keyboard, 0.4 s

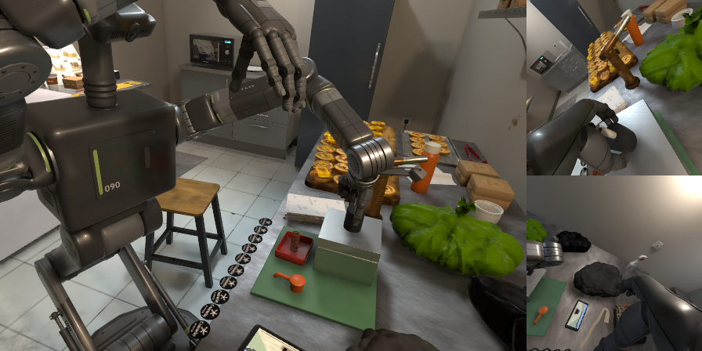R 9 105 466, 0 100 0, 79 0 -62, 96, tips 15 -12 123, 21 106 124, 4 106 125, -13 107 122, -28 104 102. L 264 437 665, 0 100 0, -22 0 -98, 54, tips 15 -12 125, 24 -81 126, 6 -81 125, -10 -40 66, -22 -39 59. Base. Camera 606, 3 46 89, 100 -7 0

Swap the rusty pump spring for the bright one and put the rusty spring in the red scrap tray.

L> f1 x10 thumb 0 -5 0 index 0 5 0 middle 0 5 0
